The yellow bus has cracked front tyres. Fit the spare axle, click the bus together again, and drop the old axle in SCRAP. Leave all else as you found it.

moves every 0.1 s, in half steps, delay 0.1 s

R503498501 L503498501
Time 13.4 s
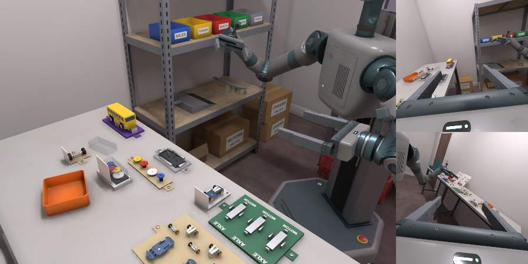C531 R538601583497507400404471501128e599653671 L564603430428507569570501572128e662666395

B503500504
B511500513
B522499527
B534499540
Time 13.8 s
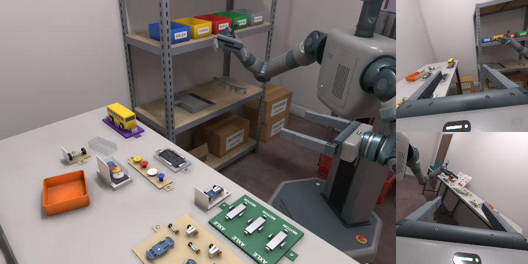C531 R535601580500507400404471498128e595653670 L565603427427507567568501574128e662666395

B544500551
B551500560
B557500567
B561501573
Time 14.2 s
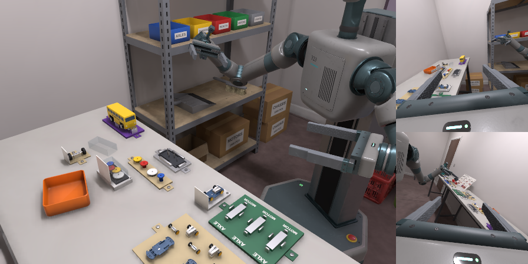C531 R509601554516507402406471483128e559653655 L563603408417507555555501584128e665666393

B563502575
B562501575
B560501572
B556501568
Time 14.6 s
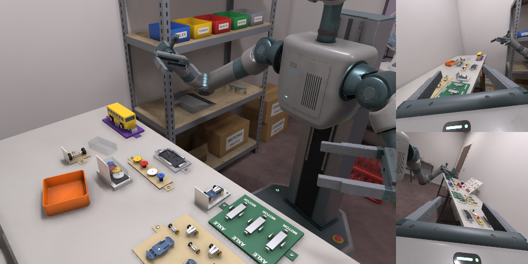C531 R482601512538507408412471462128e509653622 L568603382407507535535501594128e671666390

B549501560
B541500550
B532499539
B522499527
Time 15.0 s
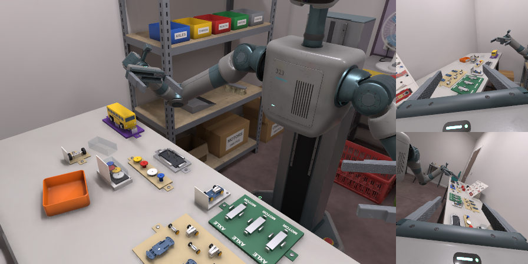C531 R470601477553507416420471447128e475653588 L576603363402507518519501598128e676666389

R502498504 B510499513
B502496504
B498486503
B498472506
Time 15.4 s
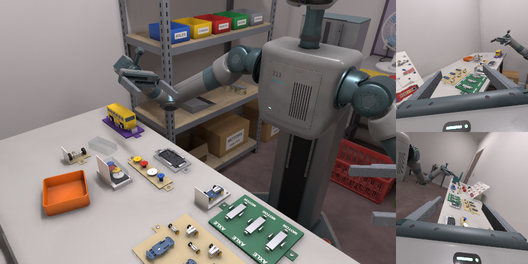C531 R468601470556507418422471444128e466653577 L578603360401507515515501599128e678666390

L493498504 B498459509
B498449511
B497442513
B496439515
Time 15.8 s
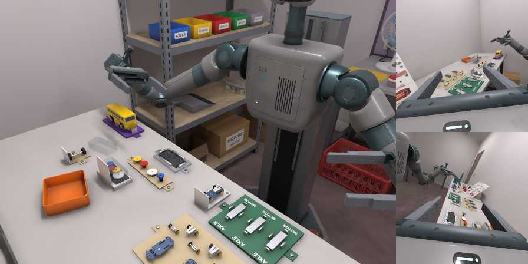C531 R456601480558507419424471442128e454653586 L569603374401507512512501599128e670666403

B496438515
B496440514
B497444513
B498451512
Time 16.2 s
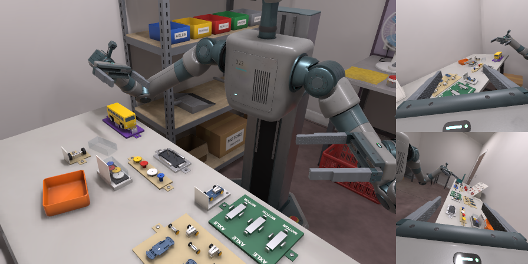C531 R439601494562507422426471439128e432653599 L558603393401507507507501600128e656666427

B498461509
B498474506
B499487503
hold
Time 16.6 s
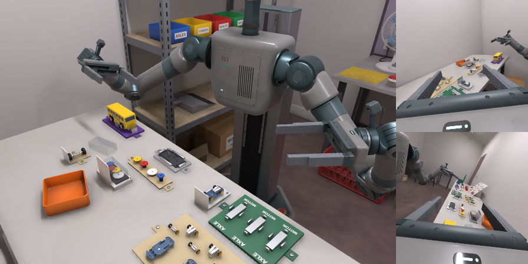C531 R429601502564507423428471437128e418653607 L550603403400507505505501600128e647666441

hold
hold
hold
hold
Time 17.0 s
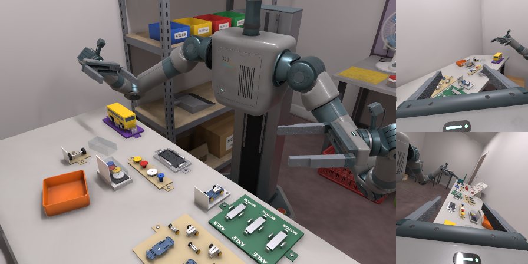C531 R430601501564507423428471437128e417653608 L551603402400507505505501600128e646666442

hold
hold
R503500501501500502495 L497500504502500499500
R507508496509498505500 L476502510509504496500
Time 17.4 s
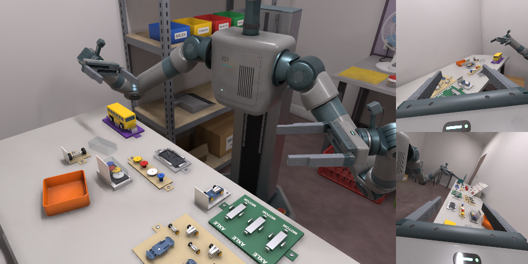C531 R429601501564507423428471437128e417653608 L550603403400507505505501600128e646666442

R516518492520494508494 L450504520521510492500
R519526488529492514500 L425506528528514489500
R519532488535492516494 L411508533533516486500
R514536493536494518500 L406506535538516486500
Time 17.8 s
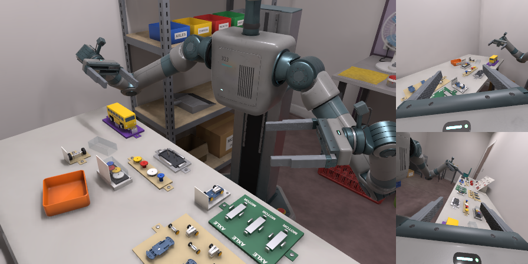C531 R432605499566521428432475431111e413648608 L540604406401511512511488599128e646662437

R510538497537498520494 L406506540538516486500
R502536504537500520500 L402508546536516482500e455462435
R495534509537504520494 L400510551531516478500e440460429
R488534512537506520500 L398510559529516472500e427458424
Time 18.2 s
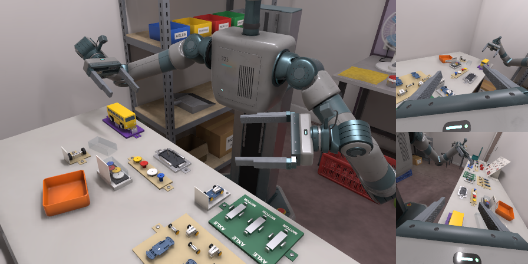C531 R433612498563544436436484425099e406635607 L522606414405517526519464592128e641655426

R483534515537508520494 L396510565525514470500e409458424
R478532520537510520500 L397510571524514468500
R474530524537512520494 L398510577523514469500
R469526528535514521500 L401510580519512466500
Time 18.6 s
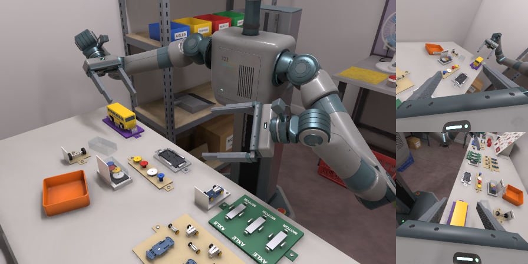C531 R430618501553565446433494426086e402625606 L503608425412529538518446582128e626647413

R466522530532516520497 L405510583513508463500
R470516526524514517500 L410512584506504459500
R479512521517510512500 L415512589501500457500
R488506512510506506500 L421512588499498458500e346442473
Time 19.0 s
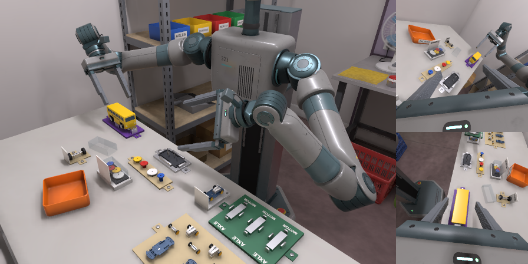C531 R424622506541580455427499432084e400618605 L486611440423545546508436577128e603639403

L426512585498496459500e347438484
L437512576490492462500
L444510568483484466500
L453510559478480469500
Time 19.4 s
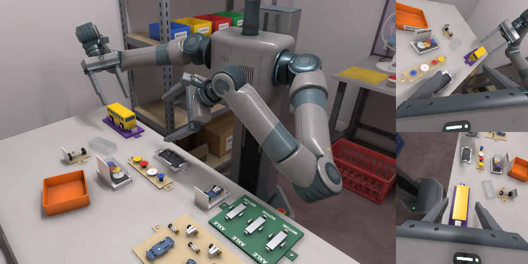C531 R422623507539582457426500433084e399617605 L473614454436565541489439579128e576628399

L459508553478478469500
L465508546477478471500
R503498501 L468508540476476474500
L473506531473474482500
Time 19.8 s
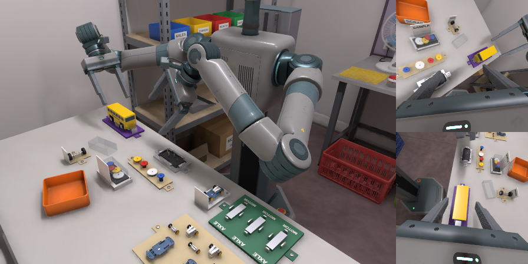C531 R423623507539582457426500433084e399617605 L465616464446581523468455583128e554612401

L477502520472472489500e424416531
L480500514470470493500e439404526
L484498508469470495500e449394527
L486498507469470495500e452388533
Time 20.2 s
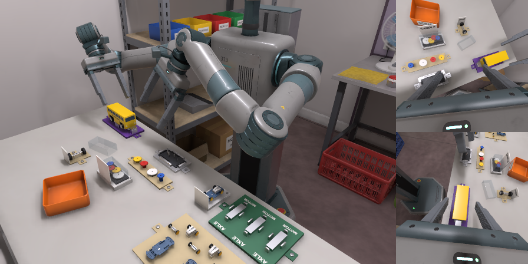C531 R423623507539582457426500433084e399617605 L460617468451587498449473582128e539596406

L487498506471472496500e453394541
L489498505476476496500e458412541
L495498503481482498500e469434536
L498498501488490499500
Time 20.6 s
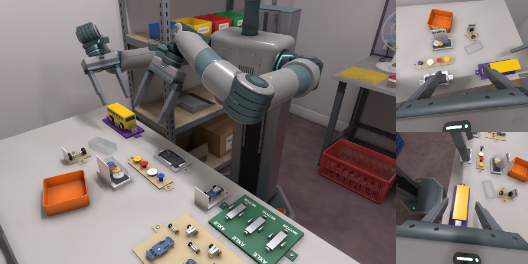C531 R423623507539582457426500433084e399617605 L457617469456586475435489576128e530577413

hold
R504496500501500502500
hold
hold
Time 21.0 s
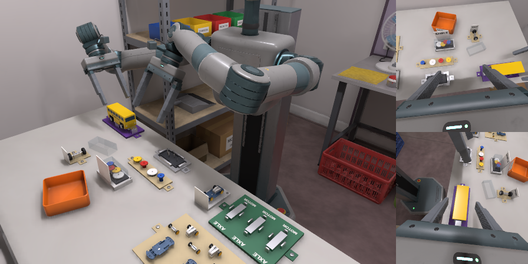C531 R423623507538582457426500433084e399617605 L457617469457585471433492574128e527572416

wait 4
R504498500 L504498500
hold
L505498502
R504496500
hold
hold
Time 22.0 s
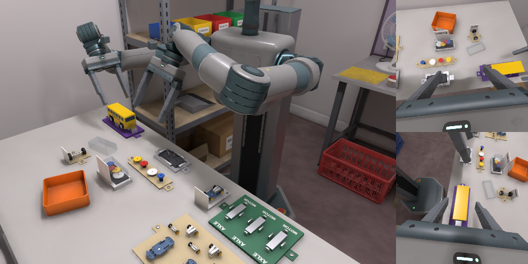C531 R423623507538582457426500433084e399617605 L457617469457585471433491574128e528572416

R512528492500498500490
R519558484500498500484
R523570480
R521562483
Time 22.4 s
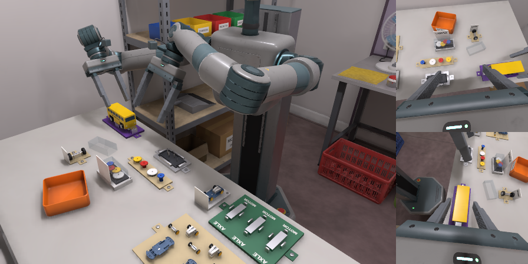C531 R424627506539582458426500432068e400619605 L457617469457585471433491574128e528572416

R518550487500500500500
R514542488
R510526493
hold
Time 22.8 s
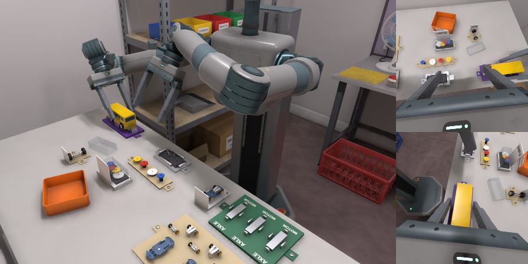C531 R427638503539582458426500432068e401624605 L457617469457585471433492574128e528572416

hold
hold
R503498501500500500460
R503498501500500500460
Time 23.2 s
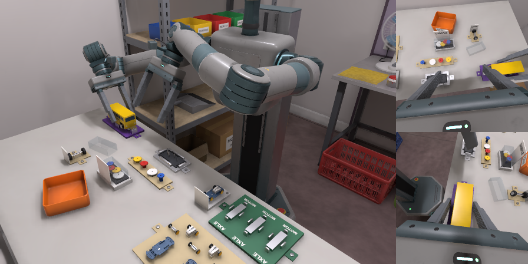C531 R428640502539582458426500432068e402624605 L457617469457585471433492574128e528572416

R502498499500500500460
R503498501500500500490
R503498501500500500490
R503498501500500500490
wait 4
R503486501
R504470500
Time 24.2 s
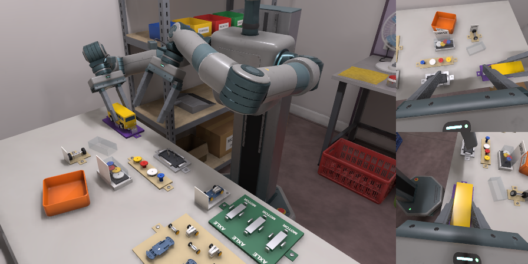C531 R428639502539582458426500432048e402624605 L457617469457585471433492574128e527572416

R504448500
R503430501
R503432501
R502440499
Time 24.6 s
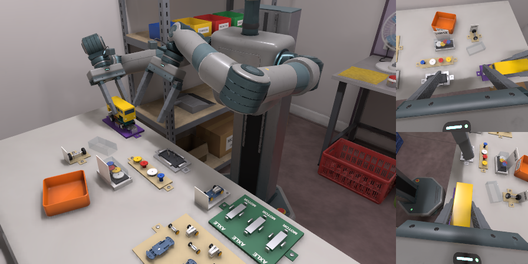C531 R428631502539582458426500432048e400622603 L457616469457585471433492574128e527572416

R503460501 L502498499
hold
hold
hold
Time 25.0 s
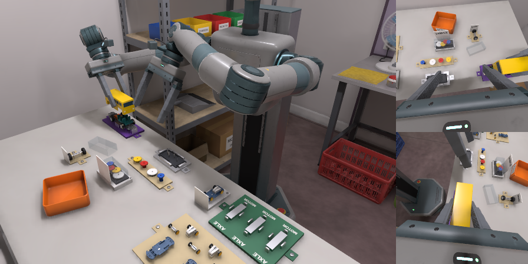C531 R428625502539582458426500432048e398619599 L457617469457585471433492574128e528572416

hold
R471498501
R438500501
R407500501
R394502501
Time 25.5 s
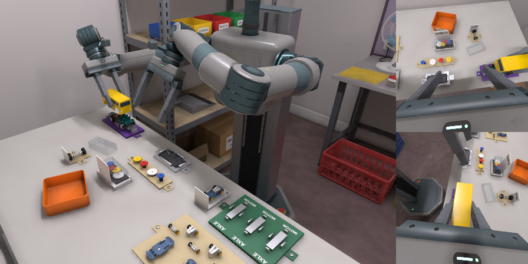C531 R423625502539582458426500432048e398619600 L457616469457585471433491574128e528572416

R387502502
R385506503e493480490
R393524504e494478496
R406544504
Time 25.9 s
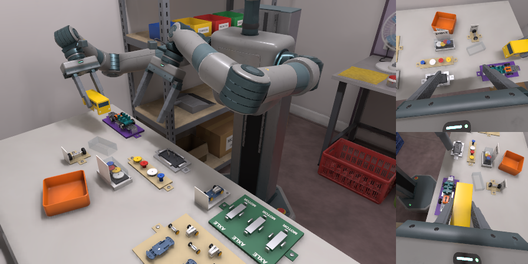C531 R403626503540581458427501432048e398618598 L457617469457585471433492574128e528572416

R439570503
R471582501
R494574501
R500554500
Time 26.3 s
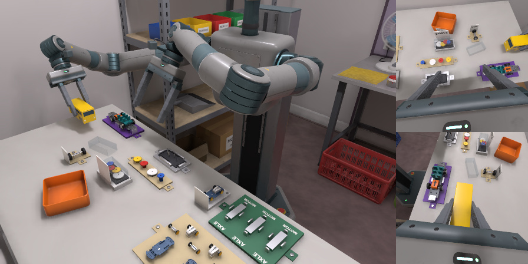C531 R390637503540581458426501432048e398618600 L457617469457585471433492574128e528572416

R503534501
R503524501
R503512501
hold
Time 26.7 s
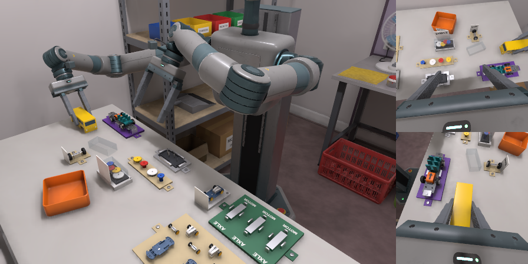C531 R389645503539582458426500432048e400621602 L457616469457585471433491574128e528572416

hold
R503502501500500500517
hold
hold
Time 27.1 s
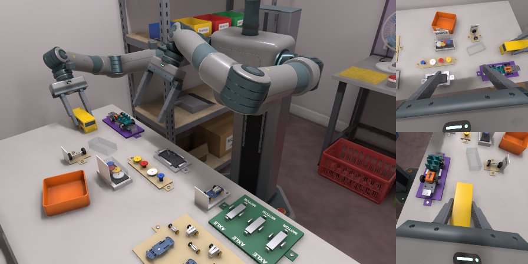C531 R389646503539582458426500432065e400621602 L457617469457585471433492574128e528572416

hold
R503490501
R501462502
R500430504500500500497
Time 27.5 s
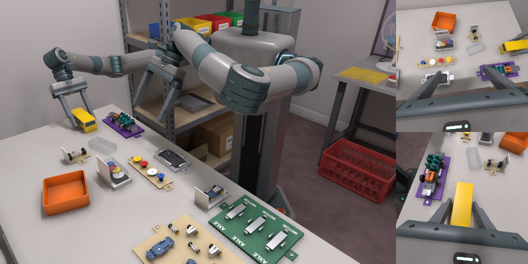C531 R389646503539582458426500432065e400621602 L457617469457585471433492574128e528572416

R518410505
R542410504500500500496
R580436500
R607464496500500500496
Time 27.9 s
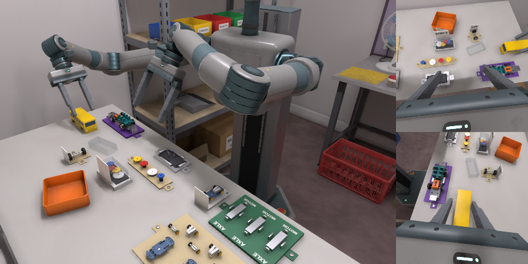C531 R392632504539582458426500433059e398617600 L457617469457585471433492574128e528572416

R626486494
R630492492500498500497
R629502490
R622514489
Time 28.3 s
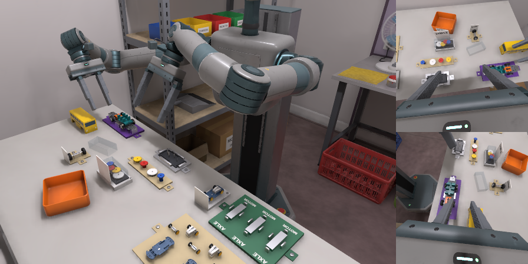C531 R412628503538582458426500433052e399616603 L457616469457585471433492574128e528572416

R590536487
R554552487
R526554489
R514542493
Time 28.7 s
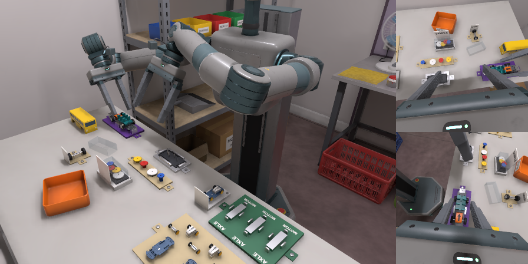C531 R429633501538582458426500432052e399619603 L457616469457585471433491574128e528572416

R509522496
hold
hold
hold
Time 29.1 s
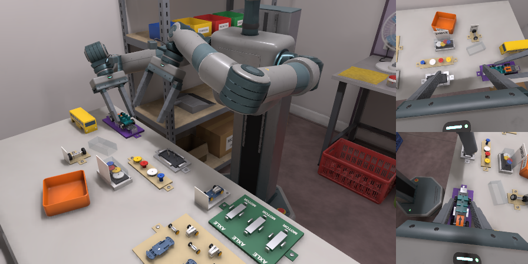C531 R430639500539582458427500432052e400621604 L457617469457585471433492574128e528572416

R502498499500500500474
hold
R503498501
hold
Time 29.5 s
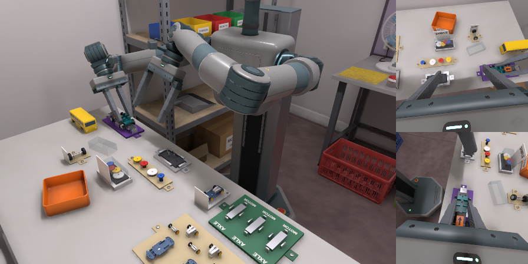C531 R430639499539582458427500432033e400621603 L457617469457585471433492574128e528572416

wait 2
R503486501
R503470501
R496446504
R483434511 L502500504500500500488
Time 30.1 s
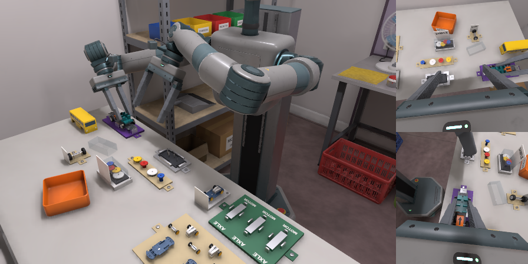C531 R430637500539582458427500432033e400621603 L457617469457585471433492574128e528572416

R454440525 L490510525e486480516
R427456543 L477520549500498500479e466472535
R408470554 L465530573e442482555
R407478555 L458536586502500499484e431506563
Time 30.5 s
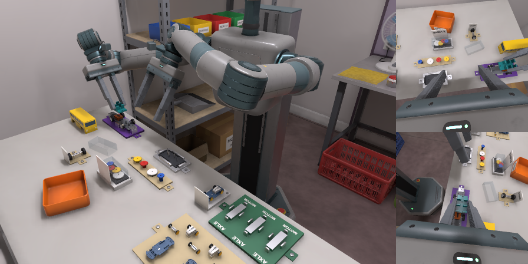C531 R423627503539582458427500432033e399616604 L455618472457585471433492574099e525569419

R424482544 L456540591
R445486529 L455540589501500502484
R470492517 L457540588501500502500e437492580
L459536585501500502493e444484581
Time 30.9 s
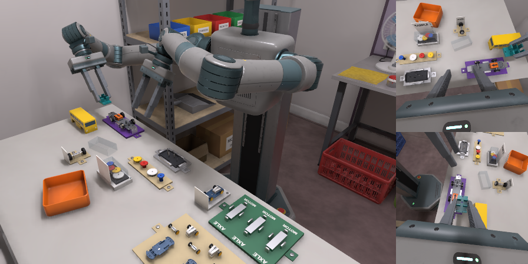C531 R408624512540582458427501432033e400612611 L447626488458586471433492574067e512571431

L468530571e457490566
L477522554
L487512529
hold
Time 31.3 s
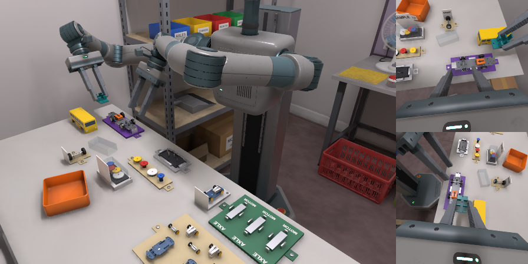C531 R406624513539582458427500432033e400611611 L440632502457586471433492573060e503569444

hold
hold
hold
L503498501
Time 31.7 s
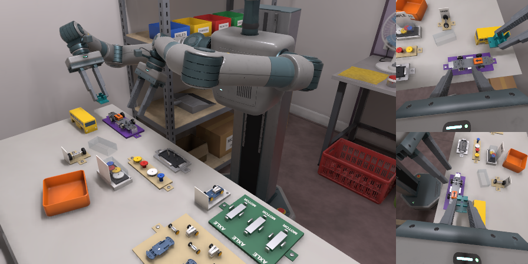C531 R406624513539582458427500432033e400611611 L439632503457586471433491574060e502569445

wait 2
L497518495500498500478
L491538491500498500471
L490546489500498500500
L491538491
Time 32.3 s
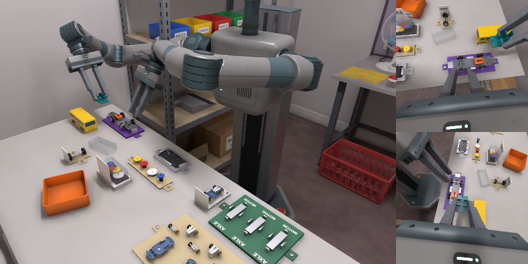C531 R406624513539582458427500432033e400611611 L438637502457586471432491573031e502571445

L496528496
L499524498
L502514499
hold
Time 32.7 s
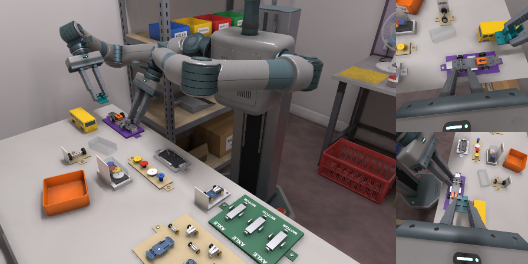C531 R406624513539582458427500432033e400611611 L437643501458586471432491573031e501575445

hold
L502498499500498500486
hold
hold
